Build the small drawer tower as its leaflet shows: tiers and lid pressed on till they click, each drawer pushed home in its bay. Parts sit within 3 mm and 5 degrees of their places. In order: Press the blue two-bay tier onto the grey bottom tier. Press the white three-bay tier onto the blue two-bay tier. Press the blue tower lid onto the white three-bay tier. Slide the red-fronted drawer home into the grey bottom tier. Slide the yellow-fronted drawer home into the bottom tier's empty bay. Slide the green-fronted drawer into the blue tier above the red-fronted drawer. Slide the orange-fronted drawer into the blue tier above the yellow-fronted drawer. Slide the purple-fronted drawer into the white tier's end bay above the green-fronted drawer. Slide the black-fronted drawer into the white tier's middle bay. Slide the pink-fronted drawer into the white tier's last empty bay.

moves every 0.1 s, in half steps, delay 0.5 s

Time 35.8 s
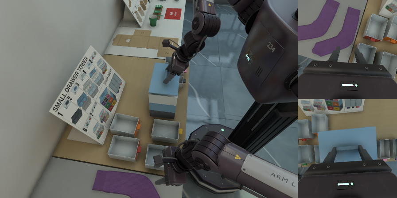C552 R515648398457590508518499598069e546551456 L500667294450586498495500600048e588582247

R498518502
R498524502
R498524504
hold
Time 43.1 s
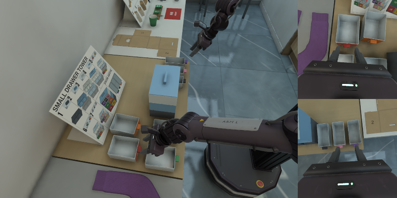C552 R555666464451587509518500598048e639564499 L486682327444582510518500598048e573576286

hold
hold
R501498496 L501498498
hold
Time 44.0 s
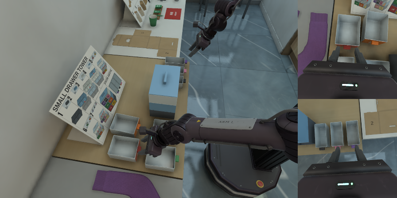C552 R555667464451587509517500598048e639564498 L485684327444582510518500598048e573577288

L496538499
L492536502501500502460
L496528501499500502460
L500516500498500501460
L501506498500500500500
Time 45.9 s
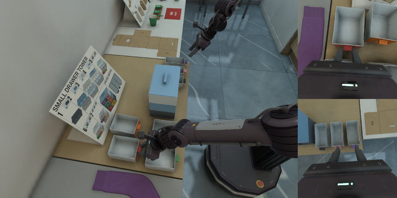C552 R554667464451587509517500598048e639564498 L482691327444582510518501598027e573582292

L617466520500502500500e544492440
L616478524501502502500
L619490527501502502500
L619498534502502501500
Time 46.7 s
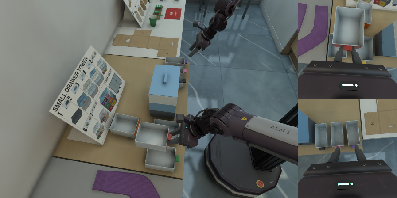C552 R555667464451587509517500598048e639564498 L522667330442581511520501598027e588567263

L599536560501504502500
L587546569
L571554578501504502500
L546562585501504502500
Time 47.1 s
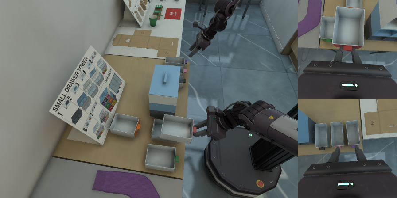C552 R555667464451587509517500598048e639564498 L547669339442580513522500598027e590572262

L519564584501504502500
L490554571502502501500
L471538554502502501500
L469522531
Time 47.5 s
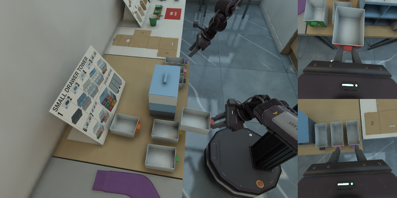C552 R555667464451587509517500598048e639564498 L568678354441580514524500597027e581584277

L477508513
L488500501
hold
L501498498501500502500
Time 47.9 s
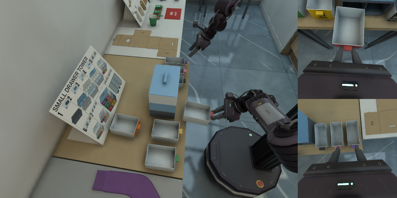C552 R555667465451587509517500598048e639564498 L569691371440579515525500597027e580598292

hold
hold
hold
hold
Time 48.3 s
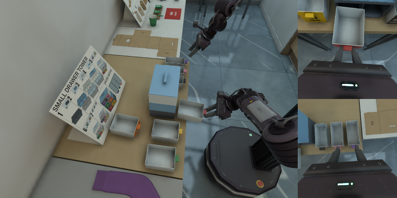C552 R555667464451587509517500598048e639564498 L565693374440579516526500597027e580599293

hold
hold
hold
L494498500
L486498502
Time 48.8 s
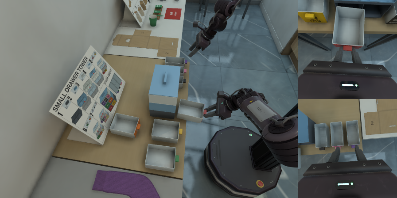C552 R555667464451587509517500598048e639564498 L565693374440578516526500597027e580599294

L486498502
L489498499
L493504498
L496508495
L494504491
L489500491
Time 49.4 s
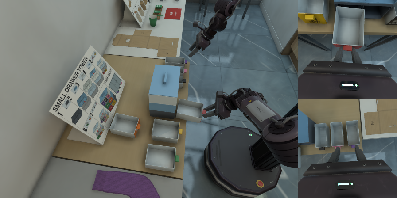C552 R555667464451587509517500598048e639564498 L563693375440578516526500596027e580599293

L481496499501498498500
L477494506499494496500
L485496504499494498500
L496498499
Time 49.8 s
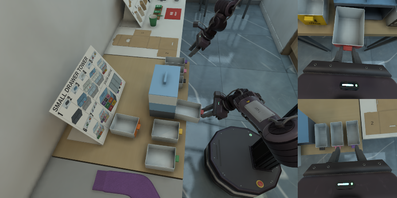C552 R555667464451587509517500598048e639564498 L561694374440578516526500596027e579598294

hold
hold
L479494508499494498500
L457490518498490494500
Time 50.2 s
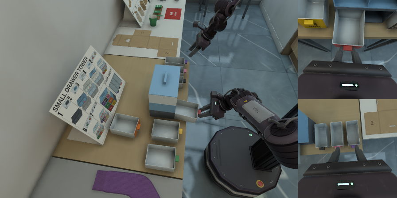C552 R555667464451587509517500598048e639564498 L557693376441579515525500597027e580600293

L443490520498490494500
L439492519501492496500
L438494515
L443496511
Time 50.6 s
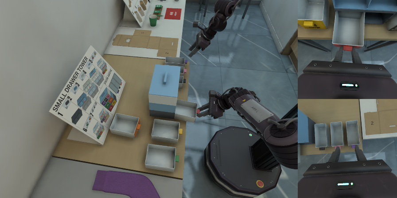C552 R555667464451587509517500598048e639564498 L556693376441579515525500597027e581601293

L448496508
L457496508
L468496505
L482498503500500500517
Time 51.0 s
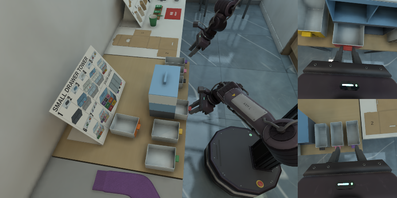C552 R555667464451587509517500598048e639564498 L543692380444582511518500598027e582604297

L494498500
L499498498501500502500
hold
hold
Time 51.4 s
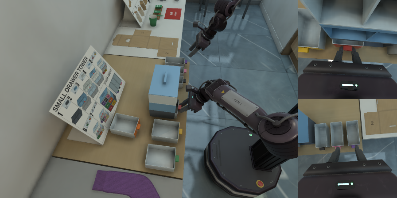C552 R555667464451587509517500598048e639564498 L532692383444582511518500598027e580603301

hold
L501498498
hold
hold
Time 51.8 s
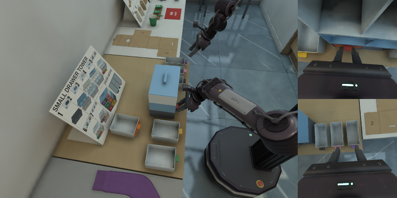C552 R555667464451587509517500598048e639564498 L530692383444582511518500598038e580603302

L517494495
L530490490500500500504
L533484476
L530476459
L520462430
L512454408
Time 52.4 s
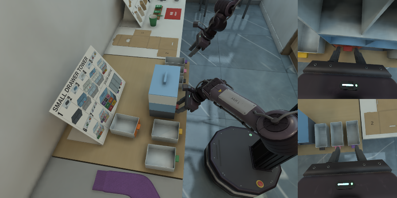C552 R555667464451587509517500598048e639564498 L530692383443582511518500598044e580603301

L499456399
L489466399
L483490415500498500500
L481512439
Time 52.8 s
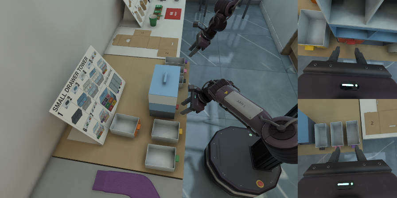C552 R555667464451587509517500598048e639564498 L537687376444582511518500598048e582600290

R502500499 L488522464
L498520484
L500510494
hold
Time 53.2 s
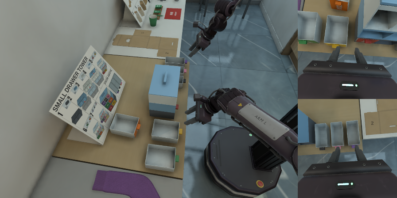C552 R555667464451587509517500598048e639564498 L536679354443582511518500598048e587591272

hold
L498518501
L494538500
L494544500
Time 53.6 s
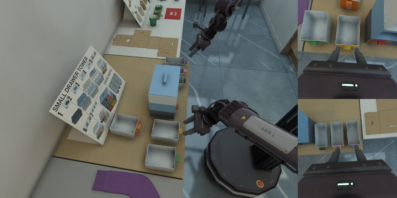C552 R555667464451587509517500598048e639564498 L534683348443582510517500598048e589590270

L492540500498500501460
L496530501500500500460
L498516501500500500460
L499506498
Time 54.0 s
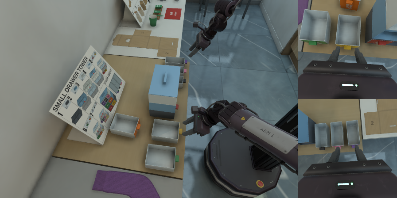C552 R555667464451587509517500598048e639564498 L533686348444582510517500598048e588592272

L501502498500500500460
hold
hold
hold
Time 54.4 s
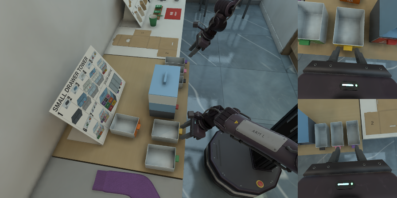C552 R555667464451587509517500598048e639564498 L531694348444582510517500599047e587595275

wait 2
L515490496
L535480492
L564466491
L592460489
L606462500501498502500
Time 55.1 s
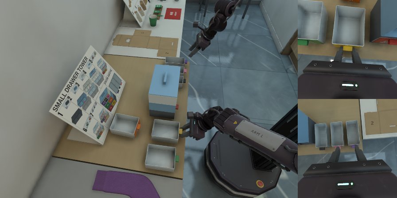C552 R555667464451587509517500598048e639564498 L531695348444582510517500598027e587595276

L608468516501498504500
L597482544501496504500
L582494571501496504500
L560508591501496504500
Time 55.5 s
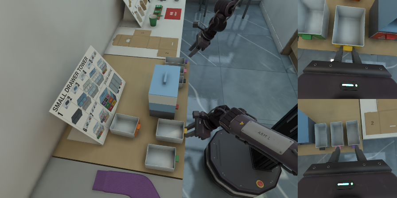C552 R554667464451587509517500598048e639564498 L541690347444582510517500599027e591592268

L541516603501496504500
L528520610501496504500
L519522609
L511522607501498502500
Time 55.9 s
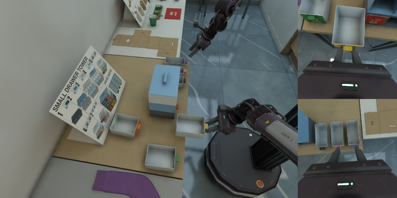C552 R555667464451587509517500598048e639564498 L564684353442581509515500599027e590596272

L503522603501498502500
L497518588503498503500
L494512568
L491508542
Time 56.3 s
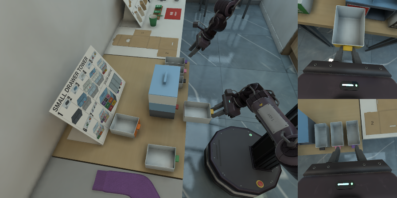C552 R555667464451587509517500598048e639564498 L572688377439579507512500599027e589611294

L491504521500500500500
L494500508
hold
hold
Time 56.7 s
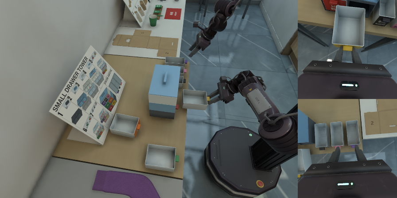C552 R555667464451587509517500598048e639564498 L572693398438578506510500600027e592618313

hold
hold
hold
hold
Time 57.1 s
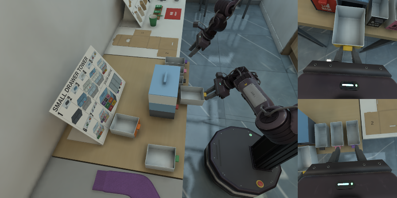C552 R555667464451587509517500598048e638564498 L570694403438579506510500600027e593619316

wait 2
L493498498501500502500
L485496498
L485496500
L489500499
L496504501
L497506505
L498504507
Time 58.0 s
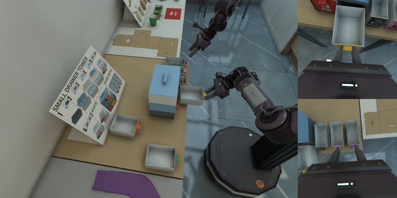C552 R555667464451587509517500598048e639564498 L569694403438578506510500600027e592619316

L494500508
L482494503499502498500
L475492499501506498500
L482494496
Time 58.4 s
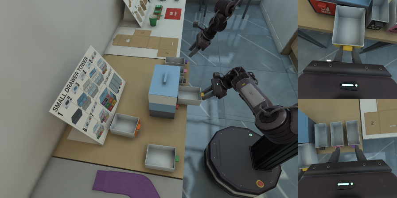C552 R555667464451587509517500598048e639564498 L567695404438578506510500600027e592619317

hold
L502498499500502500500
hold
hold
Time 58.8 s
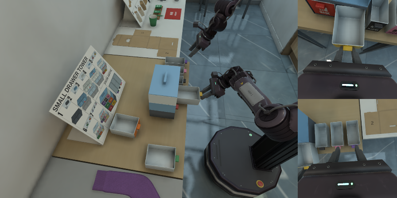C552 R555667464451587509517500598048e638564498 L563695405439579506510500600027e592619316

L481492497501506496500
L455488494500510494500
L439490496500510494500
L436494501499506496500
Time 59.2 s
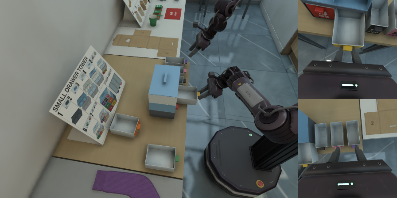C552 R555667464451587509517500598048e639564498 L562694404439579507511500599027e592619316

L437496505
L440496508
L446496508
L456496506
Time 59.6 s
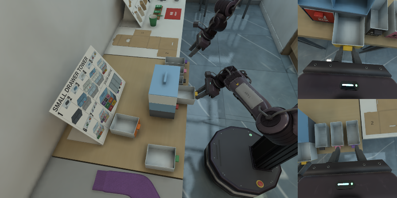C552 R555667464451587509517500598048e639564498 L555693404442581510516500599027e592618314

L469496502
L481496499501500502517
L491498498
hold
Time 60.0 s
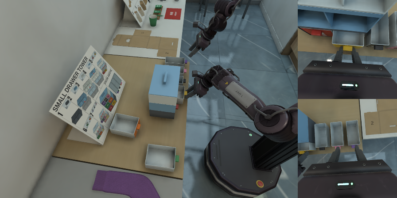C552 R555667464451587509517500598048e639564498 L541693406444582510518500598027e590617318

hold
hold
hold
hold
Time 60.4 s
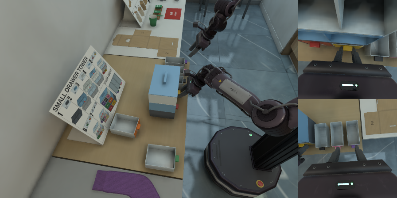C552 R555667464451587509517500598048e639564498 L535692407443582511518500598027e589616320

hold
L517494495
L532490489500500500504
L532488473
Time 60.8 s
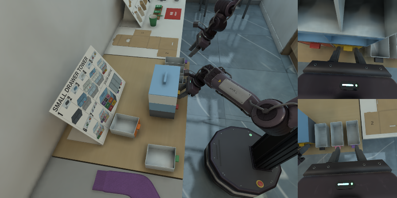C552 R555667464451587509517500598048e639564498 L534693407443582510518500598044e589616320

L524486452
L520484422499500498500e512504422
L518480398
L510478385501498498500
L497478383501498496500
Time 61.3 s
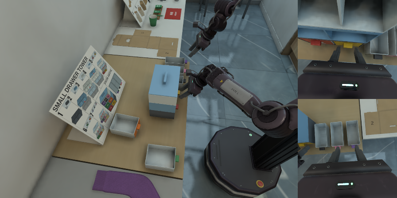C552 R555667464451587509517500598048e639564498 L539691405443582510518500598044e590616315

L477484386499498496500
L464490390499498496500
L462494390499498498500
L465494387499498498500
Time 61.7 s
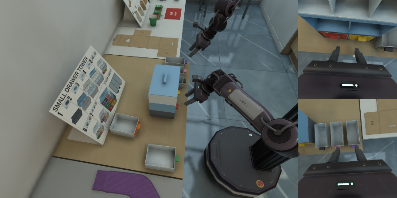C552 R555667464451587509517500598048e639564498 L543687387444582510518500598048e593615294

L470494384
L474494383
L477494386
L481496391499500498500
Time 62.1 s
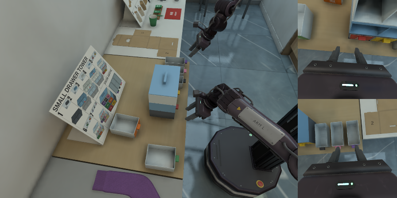C552 R555667464451587509517500598048e639564498 L537684362446584509516499599048e598608276

L485498407
L488498427
L493500450
L496502470
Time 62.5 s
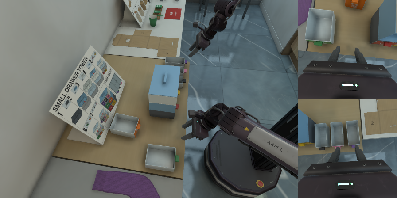C552 R555667464451587509517500598048e639564498 L530683337447584509516499599048e603598262

L501502487
hold
hold
hold
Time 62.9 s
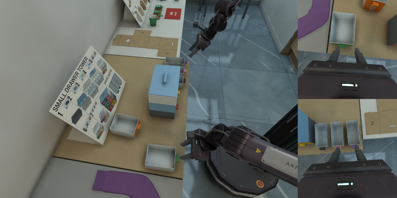C552 R555667464451587509517500598048e639564498 L527683318447585509516499599048e608591255

hold
hold
L502500501
hold
hold
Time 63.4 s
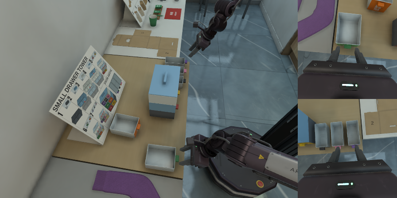C552 R555667464451587509517500598048e639564498 L527683315447585509516499599048e608591255

hold
L496514501498498501500
L492530502
L491538505
L490538503500500500460
L494528502500500500460
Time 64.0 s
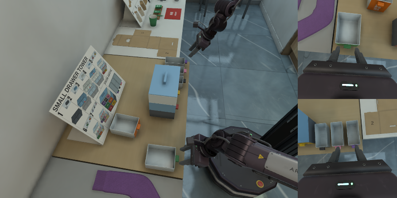C552 R555667464451587509517500598048e639564498 L527684316447585509516499599048e608591255

L500516500500500500460
L500506500
hold
L502500499500500500468
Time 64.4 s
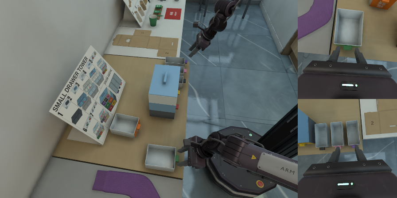C552 R555667464451587509517500598048e639564498 L525691316447585508515500599048e606594258

hold
L502498499
hold
hold
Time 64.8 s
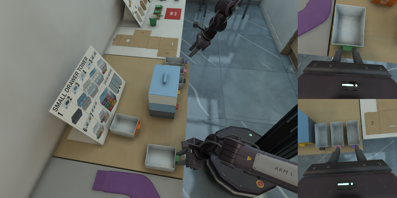C552 R555667464451587509517500598048e639564498 L524694316448585507515500599027e606597260

hold
hold
hold
L501498498
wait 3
L515492510
L532484526
L554478547
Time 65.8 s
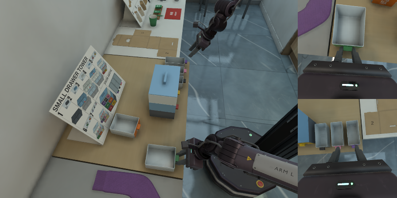C552 R555667464451587509517500598048e639564498 L524694316448585508515500599027e606597260

L576474564
L588474573
L591474575501502502500
L589478577501504502500
L588478578501504504500
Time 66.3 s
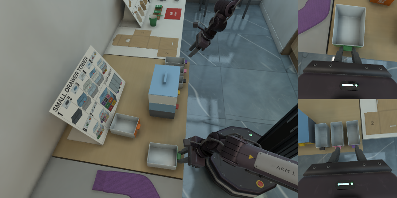C552 R555667464451587509517500598048e639564498 L528692320448585507514500599027e607596259

L588480578502506506500
L583482583502508506500
L562482591502510508500
L539482597503510510500
